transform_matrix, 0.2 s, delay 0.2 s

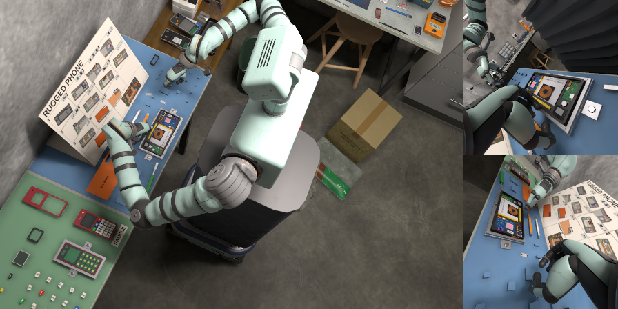R 376 -164 863, 0 0 -100, 64 77 0, 5, tips 14 27 91, 15 52 92, 5 36 62. L 389 71 829, 0 0 -100, 35 94 0, 14, tips 14 -20 90, 14 -58 92, 5 -36 62. Base. Camera 80 625 2297, -1 -40 -92, -91 -38 17
right matrix: -0.768 0.641 -0.004 0.376 0.641 0.768 -0.003 -0.164 0.001 -0.005 -1.000 0.863; gripper: 0.005; thumb: 0.014 0.027 0.091; index: 0.015 0.052 0.092; middle: 0.005 0.036 0.062
left matrix: -0.936 0.352 -0.003 0.389 0.352 0.936 0.001 0.071 0.003 0.000 -1.000 0.829; gripper: 0.014; thumb: 0.014 -0.020 0.090; index: 0.014 -0.058 0.092; middle: 0.005 -0.036 0.062
base: 0.000 0.000 0.000

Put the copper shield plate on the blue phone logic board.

right matrix: -0.768 0.641 -0.004 0.376 0.641 0.768 -0.004 -0.164 0.000 -0.005 -1.000 0.863; gripper: 0.004; middle: 0.005 0.036 0.061
left matrix: -0.970 -0.244 -0.002 0.419 -0.244 0.970 0.001 0.102 0.001 0.001 -1.000 0.828; gripper: 0.013; thumb: 0.014 -0.021 0.090
